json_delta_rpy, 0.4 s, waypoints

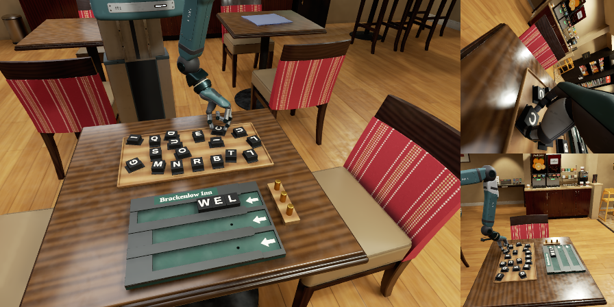R 377 231 786, 27 -16 -95, 51 86 0, 20, tips 15 22 124, 15 71 125, 6 43 67. Camera 1182 -1 1328, -74 25 -62, 32 95 1

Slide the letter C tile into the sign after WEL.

{"arm": {"position": {"x": 7.6, "y": -2.5, "z": 0.0}, "rotation": {"roll": 9.2, "pitch": 15.1, "yaw": -23.5}, "grip": 0.05, "thumb": {"thumb_x": 1.3, "thumb_y": 6.3, "thumb_z": -0.9}, "index": {"index_x": 1.3, "index_y": -6.2, "index_z": -0.9}, "middle": {"middle_x": 0.0, "middle_y": 1.0, "middle_z": -2.5}}}
